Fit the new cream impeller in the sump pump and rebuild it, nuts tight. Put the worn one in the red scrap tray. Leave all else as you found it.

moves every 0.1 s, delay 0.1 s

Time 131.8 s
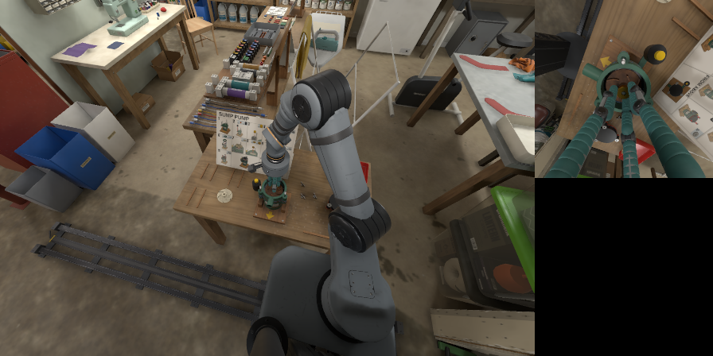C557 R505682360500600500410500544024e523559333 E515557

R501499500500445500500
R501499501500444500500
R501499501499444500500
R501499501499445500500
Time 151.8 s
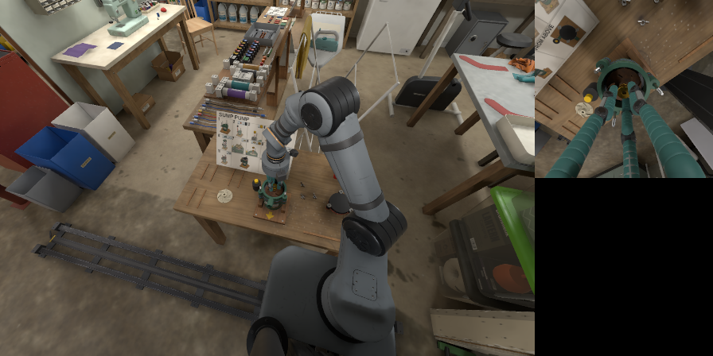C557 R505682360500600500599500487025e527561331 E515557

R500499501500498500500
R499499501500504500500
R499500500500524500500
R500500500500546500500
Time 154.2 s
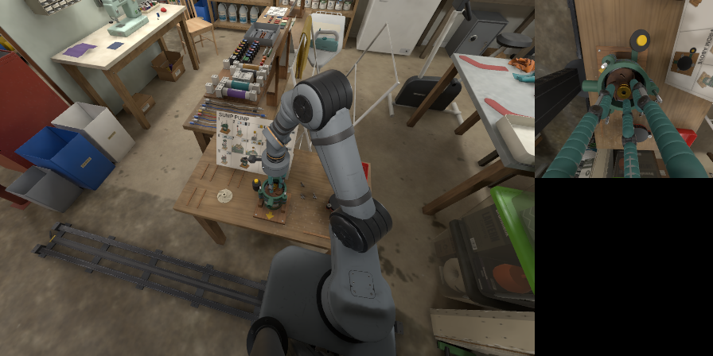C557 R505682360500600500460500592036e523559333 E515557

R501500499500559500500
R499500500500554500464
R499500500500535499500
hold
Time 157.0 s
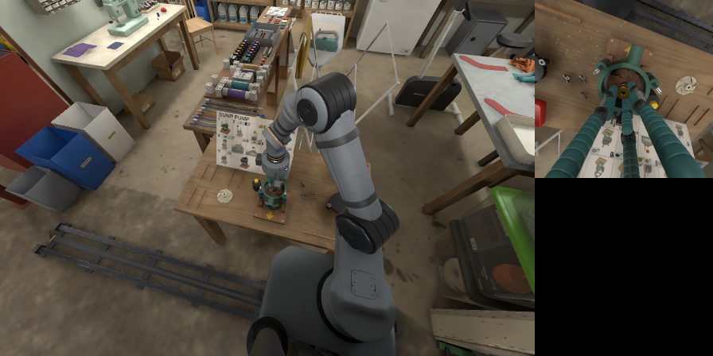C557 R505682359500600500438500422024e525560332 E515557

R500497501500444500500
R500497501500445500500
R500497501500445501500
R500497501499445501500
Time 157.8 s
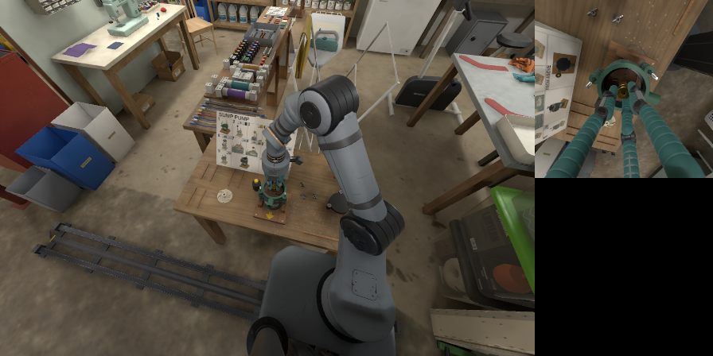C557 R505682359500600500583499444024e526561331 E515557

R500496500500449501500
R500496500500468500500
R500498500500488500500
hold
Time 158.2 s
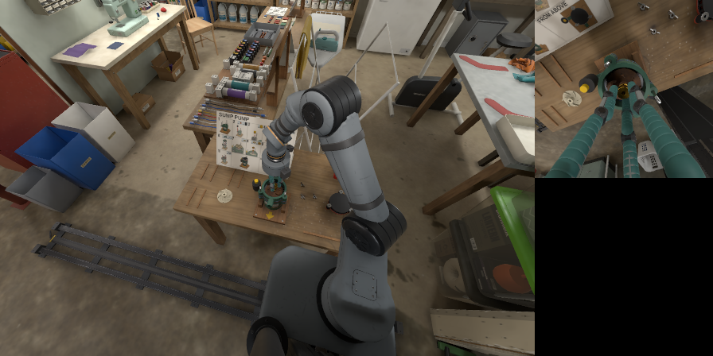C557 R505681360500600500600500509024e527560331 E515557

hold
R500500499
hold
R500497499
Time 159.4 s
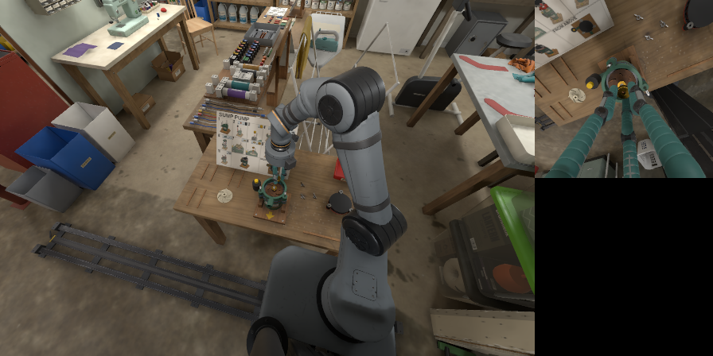C557 R510668362500600501600500503024e534554327 E515557

R552505527500523500500
R551514526501525499500
R547523524501526499500
R541534521501526499500
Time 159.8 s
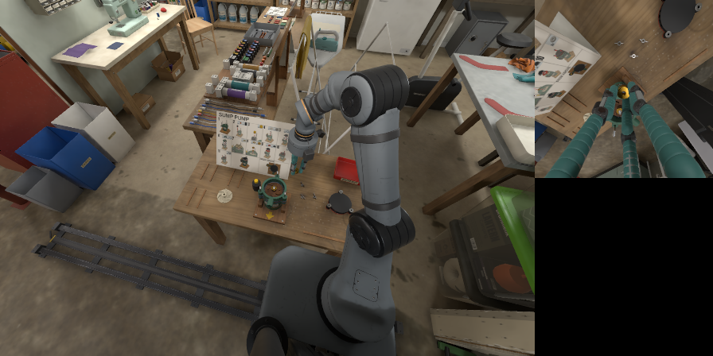C557 R530669373499600499596500470024e546556332 E515557

R535545518501525500500
R532551517501525500500
R531555516501526499500
R529555515501525499500
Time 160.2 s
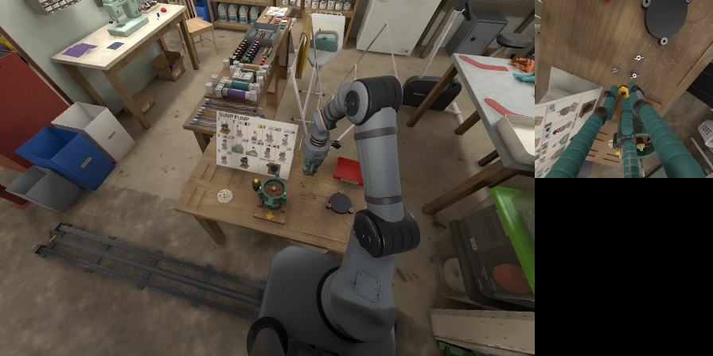C557 R547687381500600499578500437024e554568345 E515557

R526554514501523499500
R521549511502518500500
R514545508502513500500
R508538505502508500500
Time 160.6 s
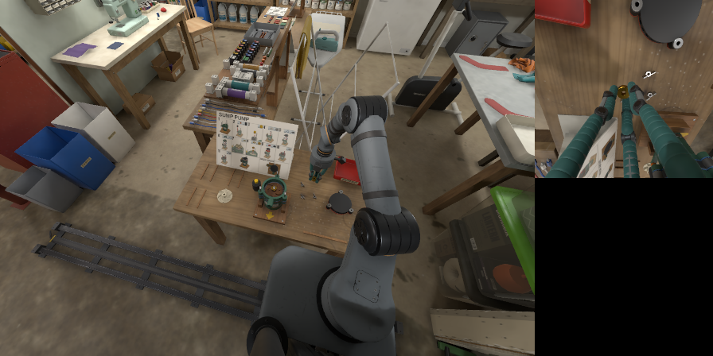C557 R558710386500600499552499415024e560587355 E515557

R503530503501503499500
R500520501
R499513500501500500500
R499507500
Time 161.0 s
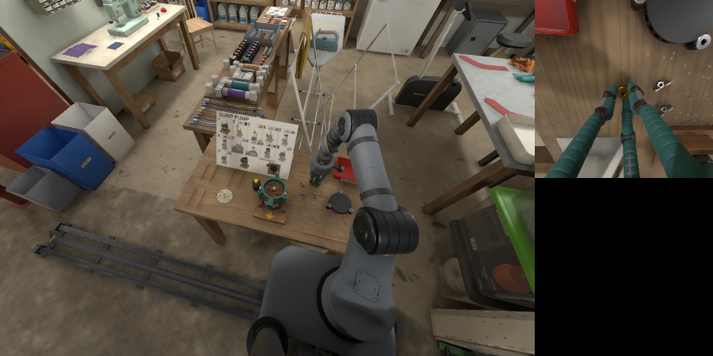C557 R561724388500600499546499411024e562599359 E515557

hold
hold
R499502500500500500512
hold
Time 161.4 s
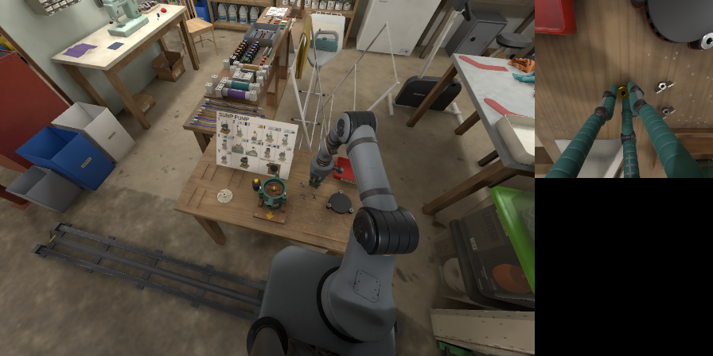C557 R561725388500600500545500411024e562600359 E515557

hold
hold
hold
hold
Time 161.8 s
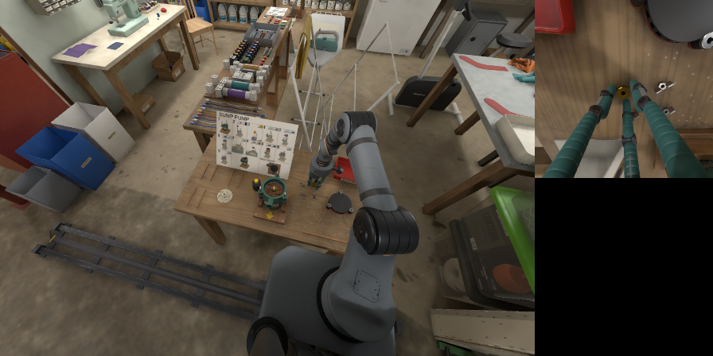C557 R561725388500600501545501411036e562600359 E515557

hold
hold
R500497501
R500491501
R500483500
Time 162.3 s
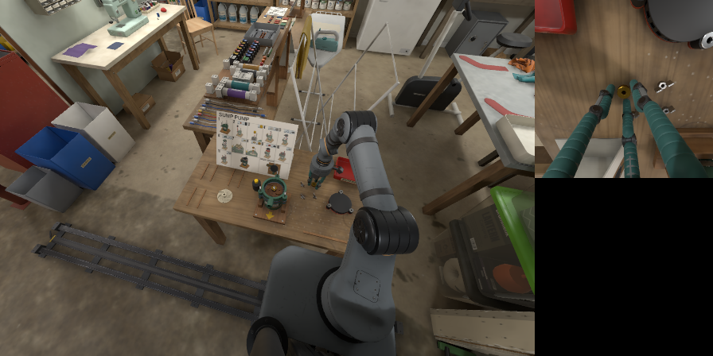C557 R561724388500600501545501411036e562599359 E515557

R499475499
R495466497
R489459494
R482453491
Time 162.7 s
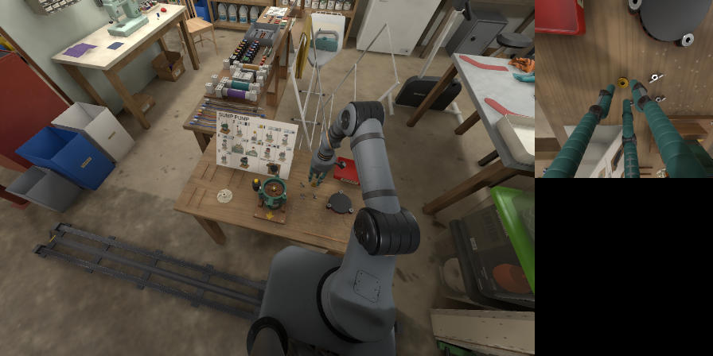C557 R559712387500600501545501411036e561590356 E515557

R476449488
R472447485
R469446484
R468448483
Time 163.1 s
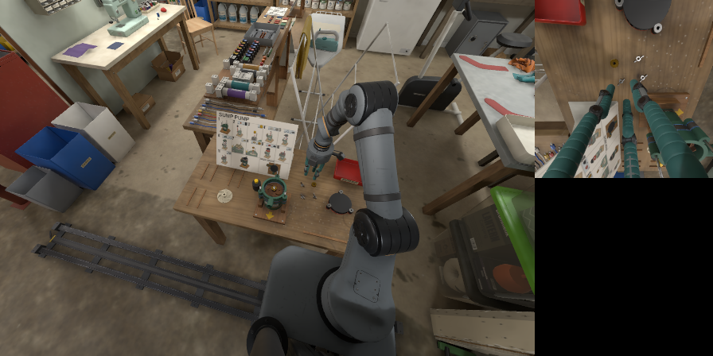C557 R549690382500600502545502411036e556571347 E515557

R465451482
R461460480
R455469478
R449481474
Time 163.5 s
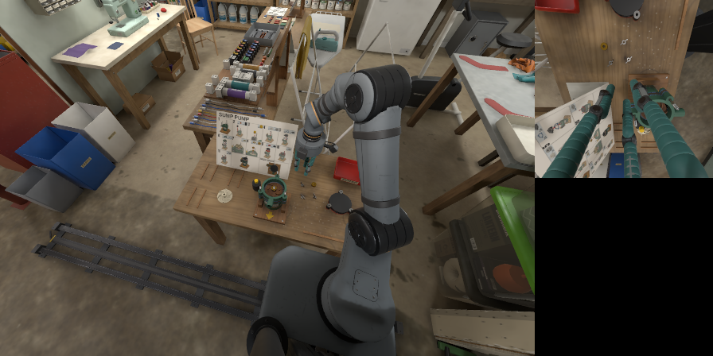C557 R533671374500600502545502411036e548556335 E515557

R446490473
R450501475e472500490
R457509478
R471519485499500500500
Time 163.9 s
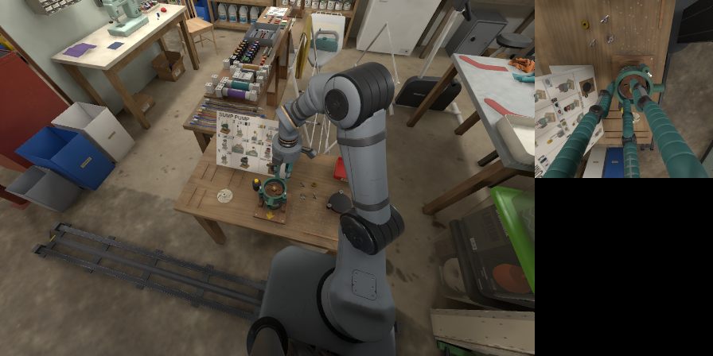C557 R512667363500600501545501411036e536552327 E515557

R483527491
R492530496
R497529499
R500523500
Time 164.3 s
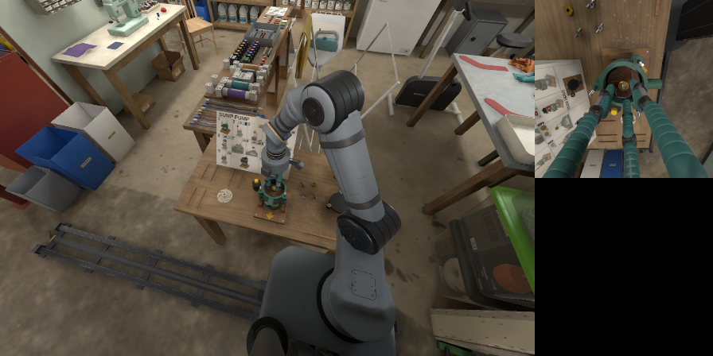C557 R505679359501600500545500411036e527557330 E515557

R501515500500500501482
R501507500
R500502500
hold
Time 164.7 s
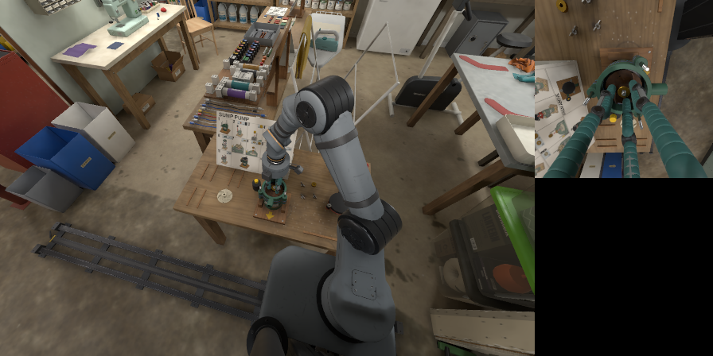C557 R505684360500600500545500411029e525562333 E515557

hold
hold
hold
R500500500500500500494
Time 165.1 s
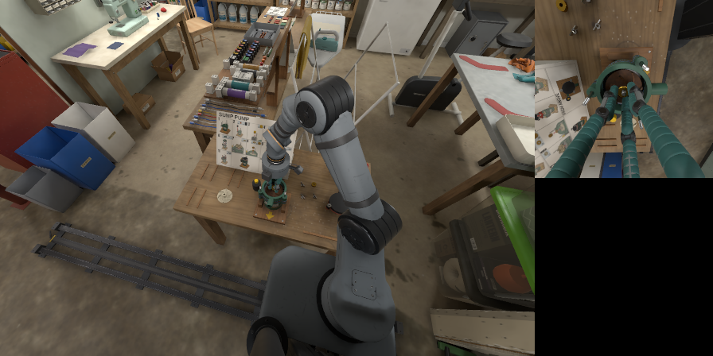C557 R505684360500600500545500411022e525562333 E515557

hold
hold
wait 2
R500496500
R500491500
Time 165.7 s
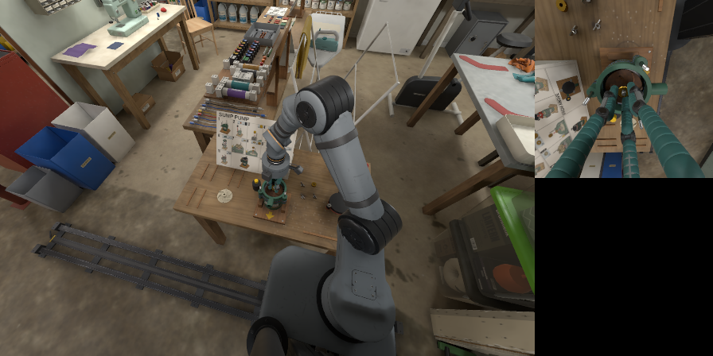C557 R505684360500600500545500411022e525562333 E515557

R500483500
R501476500
R502470501
R506470504
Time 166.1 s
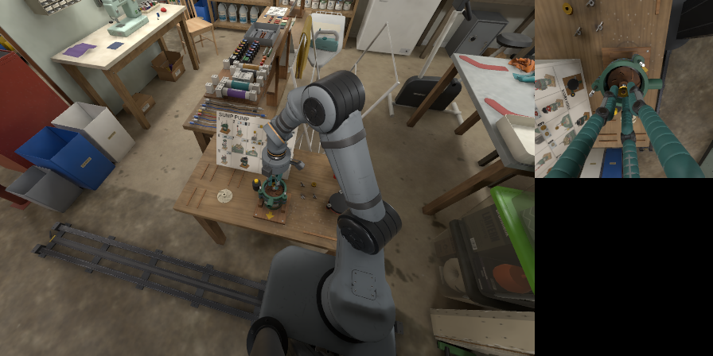C557 R505676360499600500545500411022e527558330 E515557

R514476512
R524484521
R536493530
R545501536
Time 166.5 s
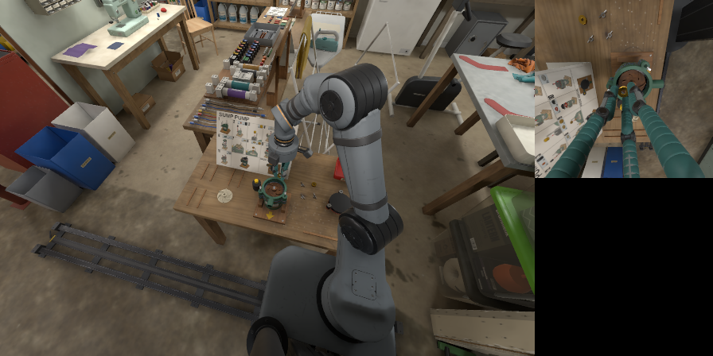C557 R513667366500600500546500411022e534553328 E515557

R547510538
R545518536
R541528533
R537538530
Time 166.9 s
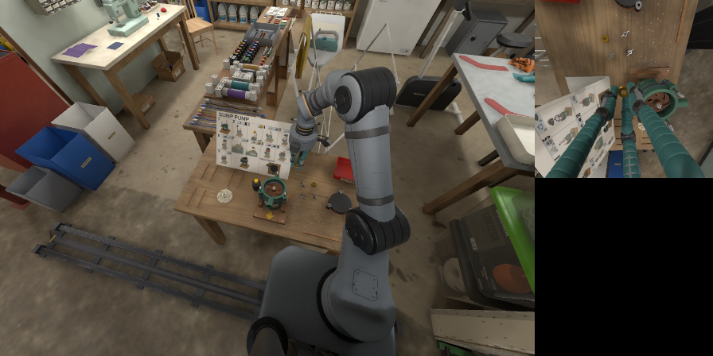C557 R532672381499600499545499411022e544559337 E515557

R533546528
R531550526
R530551526
R530551525
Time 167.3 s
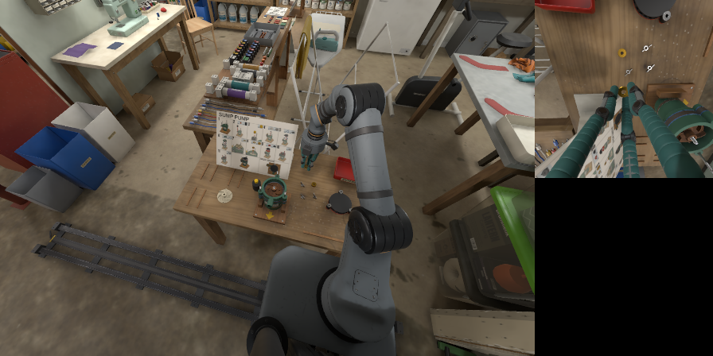C557 R547692393500600498545499411022e552574351 E515557

R527550522
R523549520
R516544515
R510539509
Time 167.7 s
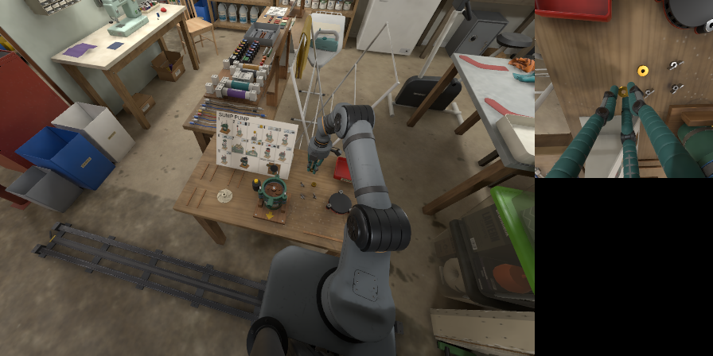C557 R558713402500600498545499411022e558595360 E515557

R503531505
R500523502
R499514501
R499507501
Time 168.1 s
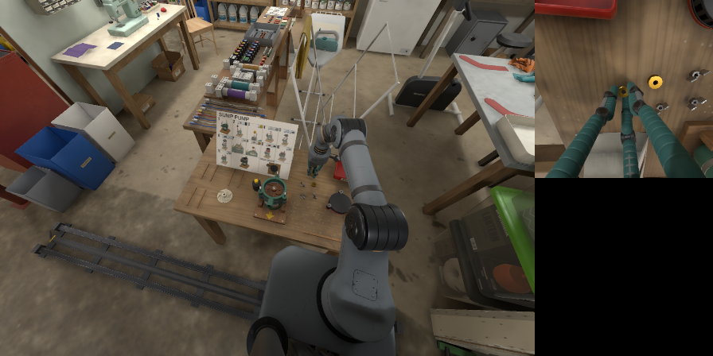C557 R560725404500600500545500411022e560609362 E515557

R499503500
hold
hold
R499502499499500500514
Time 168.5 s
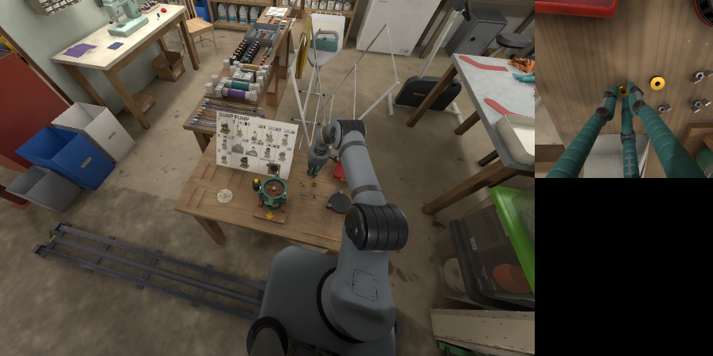C557 R560725404500600500545500411022e560610362 E515557

hold
hold
hold
hold
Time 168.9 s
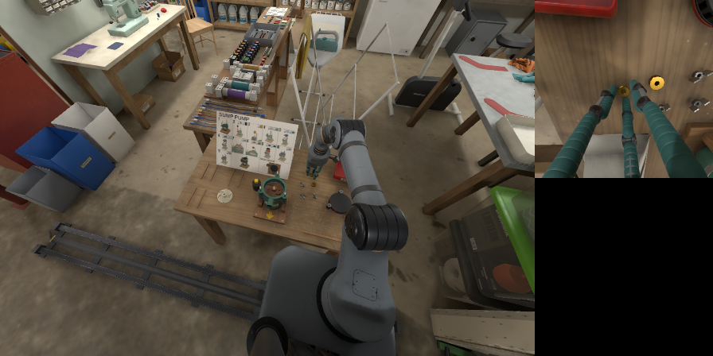C557 R560725404500600500545500411035e560610362 E515557

hold
R499503500500500500500
hold
hold
R499499500
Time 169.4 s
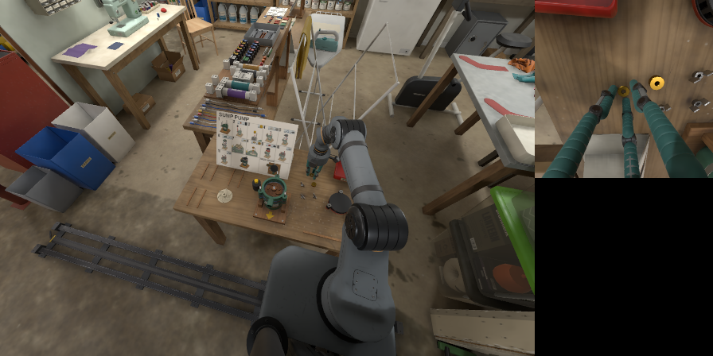C557 R560725404500600500545500411035e560610362 E515557

R499494500
R499484500
R499475498
R496467495500502500500
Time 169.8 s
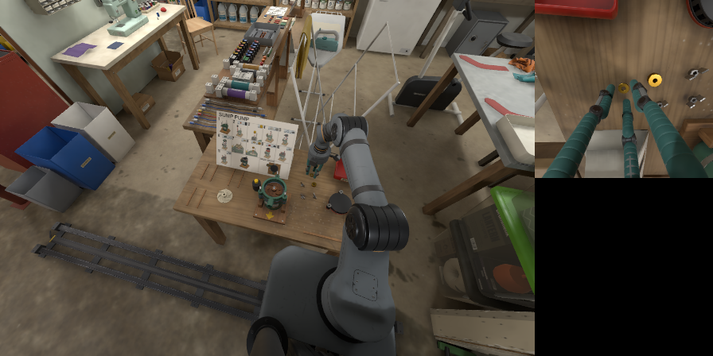C557 R560721404500600500545500411036e560607361 E515557

R491461492499505500500
R483456487499510500500
R476454482499513500500
R471451477499515500500
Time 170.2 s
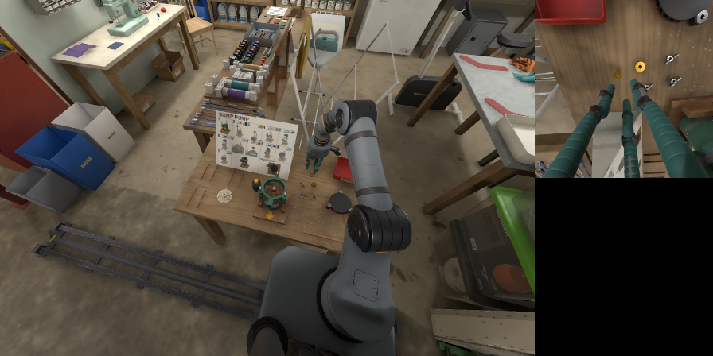C557 R554703399500600501536501407036e558590358 E515557

R469451474499517500500
R468450474499518500500
R467452474498518500500
R465457472498518500500
